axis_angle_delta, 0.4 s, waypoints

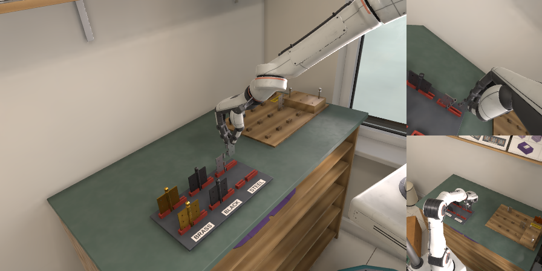R 580 301 128, 8 0 -100, 97 23 8, 0, tips 22 55 176, 33 74 178, 9 74 177, -14 61 79, -31 59 72. Base. Camera -154 782 671, 76 -39 -51, -51 -85 -11

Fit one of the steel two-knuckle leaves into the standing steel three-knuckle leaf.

position: -0.5 0.6 -1.8; rotation: 0.60 0.79 0.16 0.5; gripper: 0.0; thumb: 0.2 1.6 -0.6; index: -0.1 -0.9 -0.4; middle: -0.1 -0.7 -0.4; ring: 0.0 0.0 0.0; little: 0.1 0.0 0.0
base: 0.0 0.0 0.0
